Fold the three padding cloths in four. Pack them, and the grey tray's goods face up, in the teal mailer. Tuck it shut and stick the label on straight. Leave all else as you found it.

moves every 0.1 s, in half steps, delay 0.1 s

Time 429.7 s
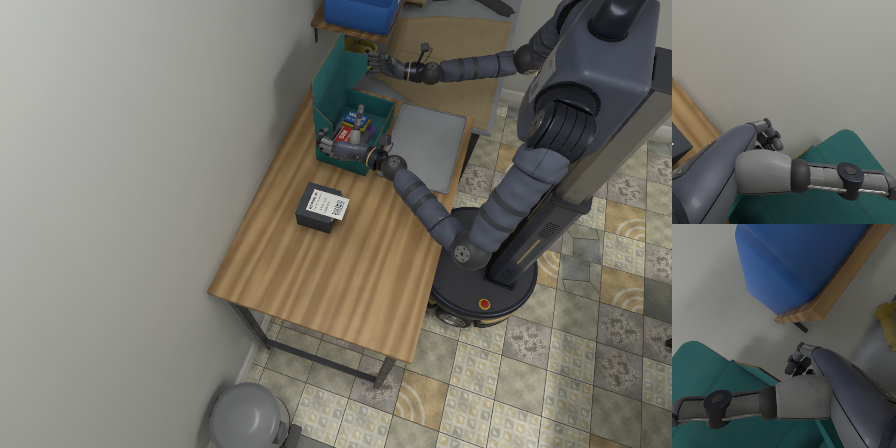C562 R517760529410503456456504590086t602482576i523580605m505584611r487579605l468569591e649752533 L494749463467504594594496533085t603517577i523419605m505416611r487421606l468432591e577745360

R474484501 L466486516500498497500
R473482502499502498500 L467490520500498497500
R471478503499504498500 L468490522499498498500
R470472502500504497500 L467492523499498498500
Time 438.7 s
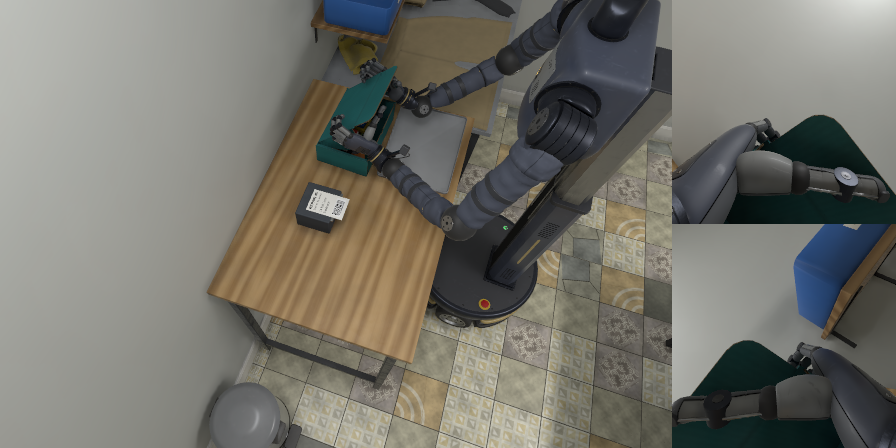C562 R520753509416468457468467589086t602482576i523580605m505584611r487579605l469570592e637752529 L507753476471467590585534540078t593511593i523419605m505416611r487421606l469431591e577752382

Lt489500510
Lt489502509
Lt487503508
Lt486503508
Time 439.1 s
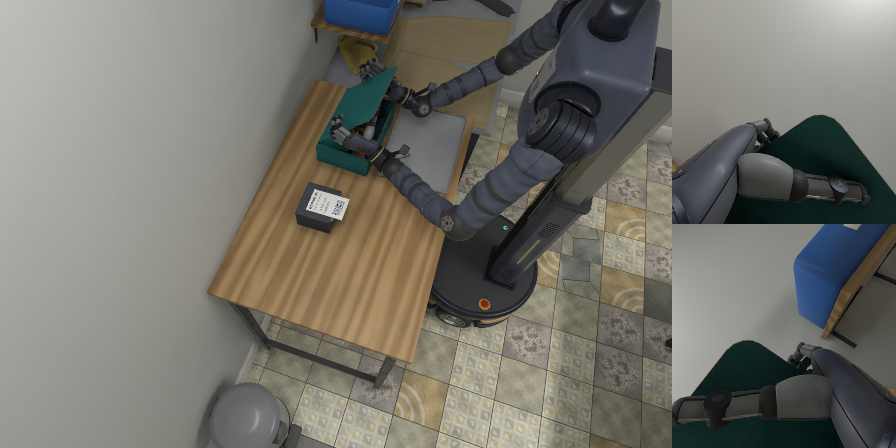C562 R520753509416468457468467589086t602482576i523580605m505584611r487579605l469570592e637752529 L507753476471467590585534540079t579512605i523419605m505416611r487421606l469431591e577752382

Lt487502507
Lt485502507
Lt484502506
Lt485502505
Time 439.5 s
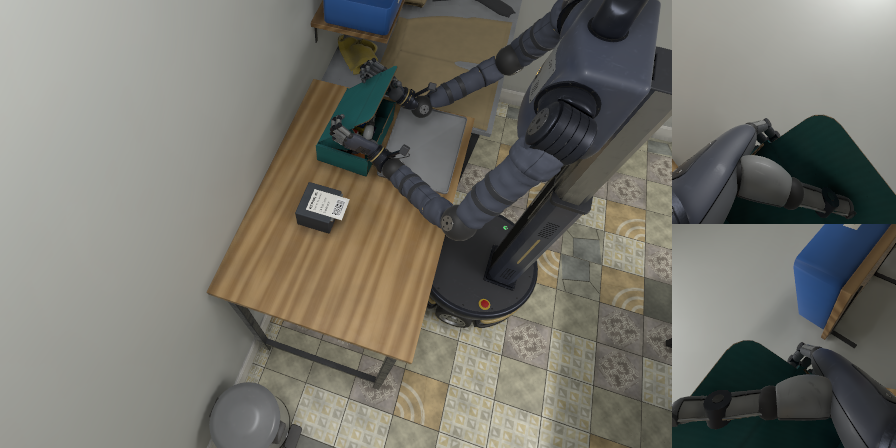C562 R520753509416468457468467589086t602482576i523580605m505584611r487579605l469570592e637752529 L507753476471467590585534540082t559515615i523419605m505416611r487421606l469431591e577752382

Lt485501505
R499498508 Lt484501504
R501494517 Lt484500504
R507494533 Lt485499503
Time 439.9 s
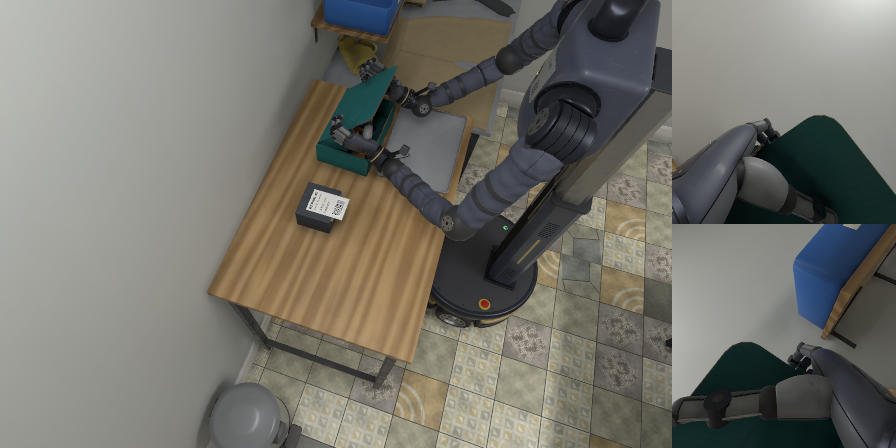C562 R520753511416468457468467589086t602482576i523580605m505584611r487579605l469569591e637751530 L507753476471467590585534540083t539516620i523419605m505416611r487421606l469431591e577752382

R515496542 Lt485499502
R523494533499500496500 Lt485499501
R519496516498500494500 Lt486499500
Lt491499500
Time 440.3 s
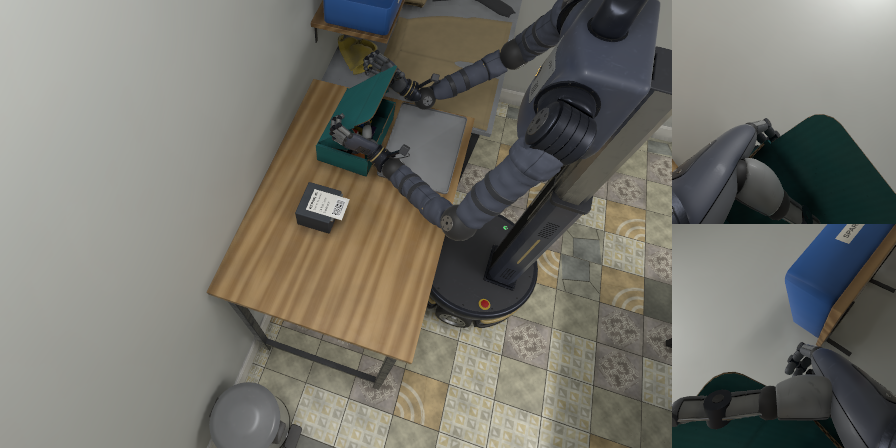C562 R525752517415469458467469589086t602482576i523580605m505584611r487579605l468569591e642750535 L507753476471467590585534540082t518514622i523419605m505416611r487421606l469431591e577752382

hold
R500500500 L500500500500500500500
R507498499499500498500 L500500500
R518494500498500494500
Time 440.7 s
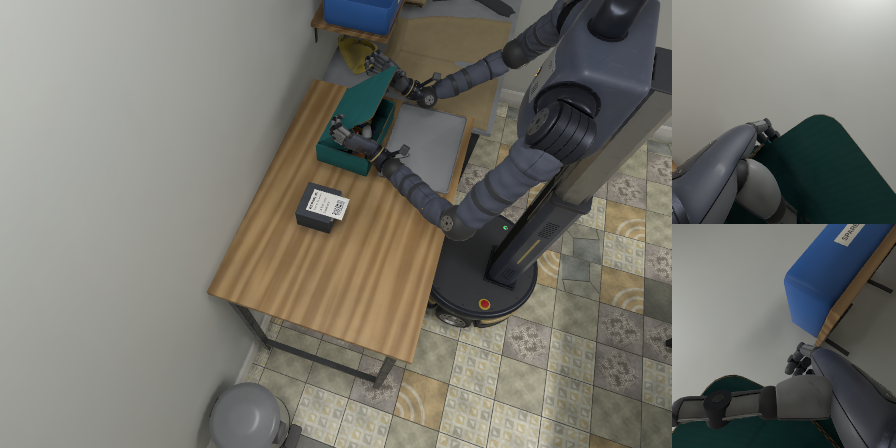C562 R525752517414470458467470589086t602482576i523580605m505584611r487579605l468569591e643750535 L507753476471467590585534540081t516514622i523419605m505416611r487421606l469431591e577752382

R530488498495500488500
R540484498494500484500
R536478496494500481500
R521472498496500477500
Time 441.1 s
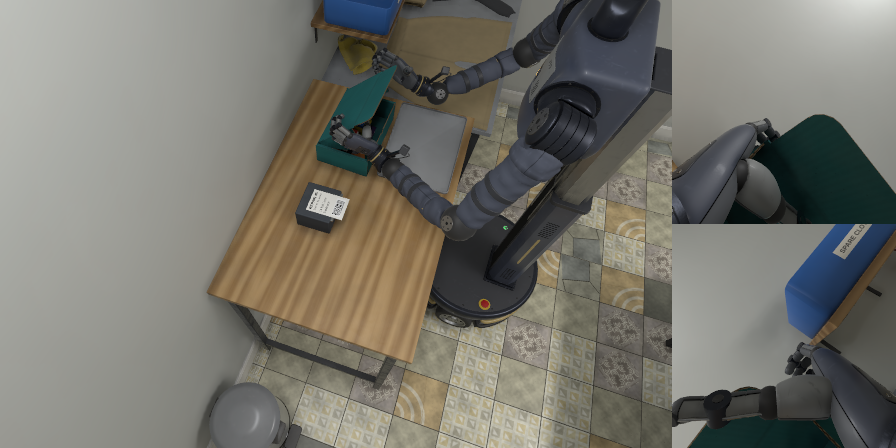C562 R532749516412478459464477590086t602482576i523580605m505584611r487579605l468569591e655751537 L507753476471467590585534540081t516514622i523419605m505416611r487421606l469431591e577752382

R509468498498500476500
R504468499499500474500e530502493
R503466497501500473500e520498502
R502462499502500475500
